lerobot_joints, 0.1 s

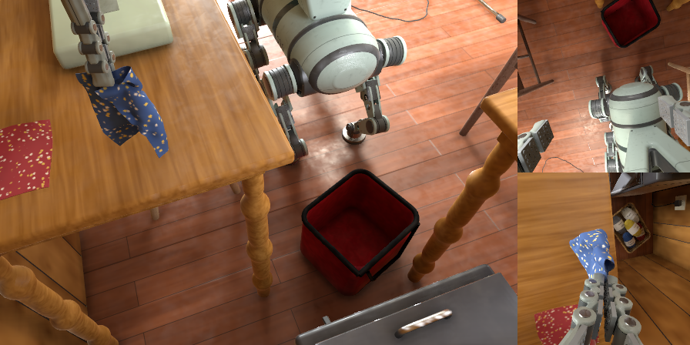R joints 134 15 123 42 38 84 -118, 621 -581 942, 24 -9 -97, 91 -33 26, 2. L joints 128 38 -86 107 -52 106 -105, 403 107 933, 0 0 -100, 0 -100 0, 116. Torso joints 137. Camera 1061 -516 1276, -55 16 -82, 33 94 -4
{"right_j1.pos": 133.6, "right_j2.pos": 14.6, "right_j3.pos": 123.2, "right_j4.pos": 42.4, "right_j5.pos": 38.0, "right_j6.pos": 84.0, "right_j7.pos": -117.6, "right_grip.pos": 1, "left_j1.pos": 127.9, "left_j2.pos": 38.2, "left_j3.pos": -86.2, "left_j4.pos": 106.8, "left_j5.pos": -52.5, "left_j6.pos": 105.9, "left_j7.pos": -105.0, "left_grip.pos": 100, "t1.pos": 137.4}

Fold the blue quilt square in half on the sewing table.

{"right_j1.pos": 133.6, "right_j2.pos": 14.4, "right_j3.pos": 123.2, "right_j4.pos": 42.6, "right_j5.pos": 38.0, "right_j6.pos": 83.9, "right_j7.pos": -117.6, "right_grip.pos": 0, "left_j1.pos": 127.9, "left_j2.pos": 38.2, "left_j3.pos": -86.2, "left_j4.pos": 106.8, "left_j5.pos": -52.5, "left_j6.pos": 105.9, "left_j7.pos": -105.0, "left_grip.pos": 100, "t1.pos": 137.4}
